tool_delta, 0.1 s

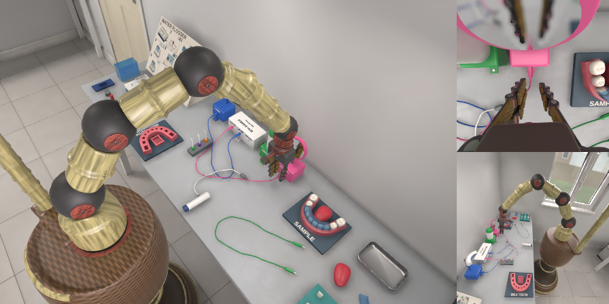R 212 994 719, 6 100 5, 65 0 -76, 30. Base. Camera 1066, 1 77 64, 100 -2 0

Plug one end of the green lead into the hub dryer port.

R473530478499499516500 B500500500
